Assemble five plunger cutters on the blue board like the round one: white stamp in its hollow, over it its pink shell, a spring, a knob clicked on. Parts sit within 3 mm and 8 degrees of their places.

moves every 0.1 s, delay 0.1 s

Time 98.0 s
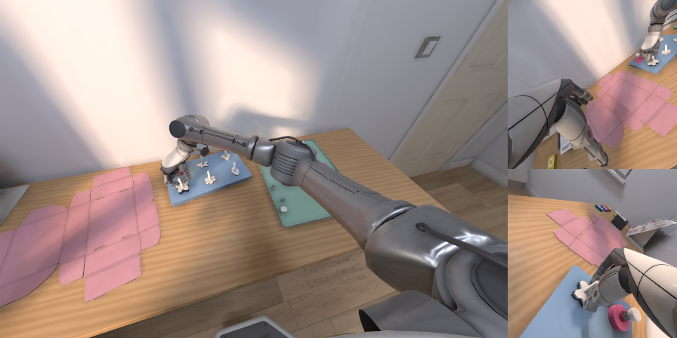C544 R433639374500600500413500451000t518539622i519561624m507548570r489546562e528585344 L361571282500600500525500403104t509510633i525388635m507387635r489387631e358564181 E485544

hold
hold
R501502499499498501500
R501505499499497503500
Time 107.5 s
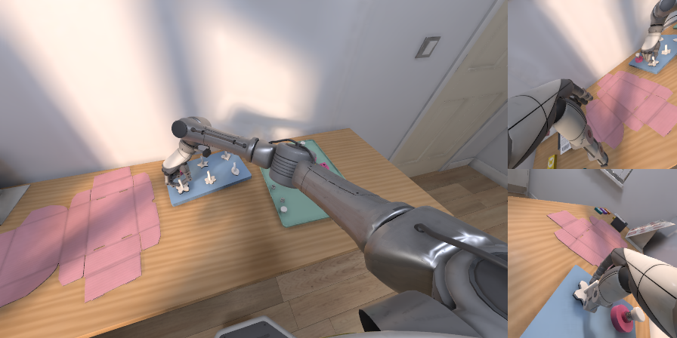C544 R433640374498600498413497451000t518539622i519561623m507548570r489546562e528587343 L361571282500600500525500403104t509510633i525388635m507387635r489387631e358564181 E485544

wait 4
R502500499499500501500
R502502499
R502503499
R501503499500500501500
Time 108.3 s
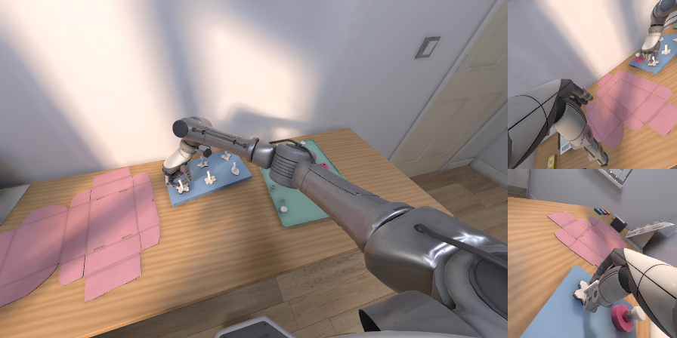C544 R433641374497600497413496451000t518539622i519561623m507548570r489546562e528587343 L361571282500600500525500403104t509510633i525388635m507387635r489387631e358564181 E485544

R501502499
R501501499
hold
hold
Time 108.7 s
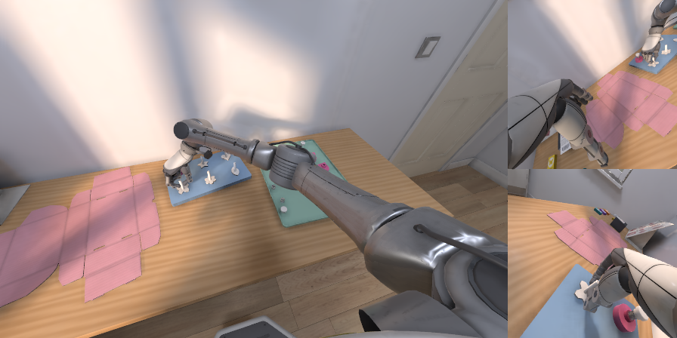C544 R433642374496600496413495451000t518539622i519561623m507548570r489546562e528588343 L361571282500600500525500403104t509510633i525388635m507387635r489387631e358564181 E485544

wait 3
Rt500502500i500498499
R502500499t500501500i500499500
Rt500499500i500501500
R501499499
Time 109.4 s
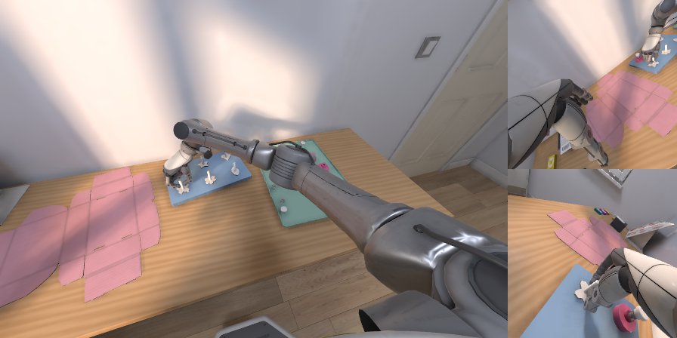C544 R433642374497600497413495451001t518538622i519562624m507548570r489546562e528588343 L361571282500600500525500403104t509510633i525388635m507387635r489387631e358564181 E485544

R501498499t500499500i500501500
R501497499t500498500i500501500
R501496499t499495500i499505500
R501493499t499491500i499509500m500499505r500499504
R501485499t498489500i498511500m500500506r500499506
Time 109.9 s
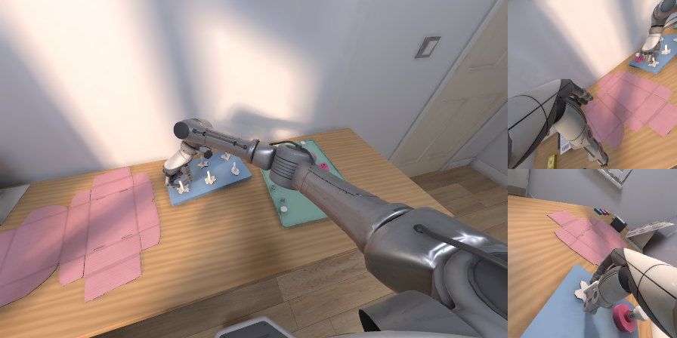C544 R433641373497600497413495451006t517534622i519566624m507548570r489546562e528588343 L361571282500600500525500403104t509510633i525388635m507387635r489387631e358564181 E485544

R502477499501500499500t498488500i498512500m500500506r500499506
R503470499502500498500t498489501i498511500m500499505r501499505
R506467500t498489505i499511503e505482508
R512473500501500499500i499509505m499499503
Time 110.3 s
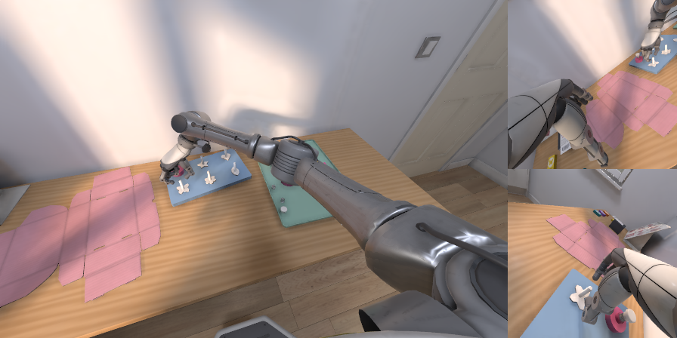C544 R434630374498600499413498450030t514518624i516583625m507547579r489544570e530582346 L361571282500600500525500403104t509510633i525388635m507387635r489387631e358564181 E485544

R518484501501500499500i500505504
R517492501
R513497501500500499500
R507499500t500499500
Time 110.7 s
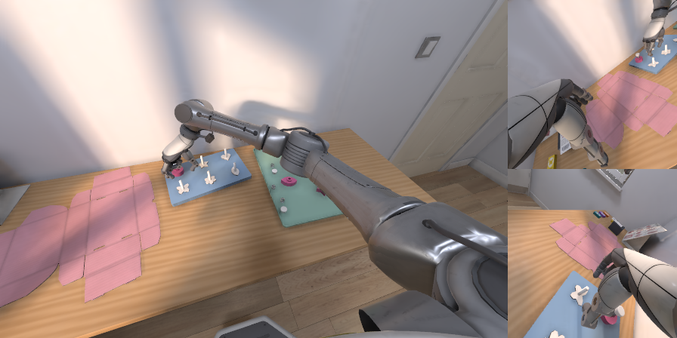C544 R439626374499600500413499450036t513515627i516588629m506547580r490544571e536581348 L361571282500600500525500403104t509510633i525388635m507387635r489387631e357564181 E485544

hold
R501499498
hold
hold
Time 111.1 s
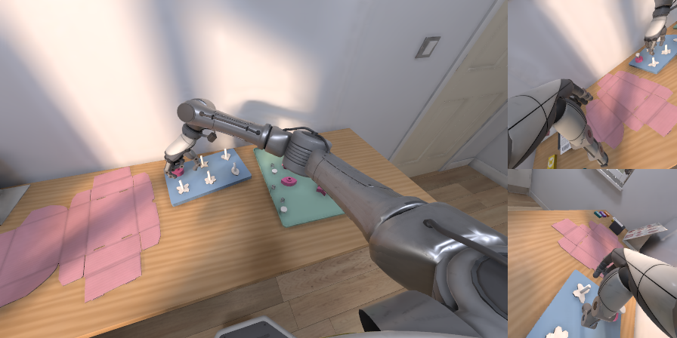C544 R440626374500600500413500451037t513514627i516588629m506547580r490544571e537581348 L361571282500600500525500403104t509510633i525388635m507387635r489387631e358564181 E485544

hold
Rt500499501i500501501
Rt499495504i500507504
Rt497487507i499516507
Rt496482505i500517505
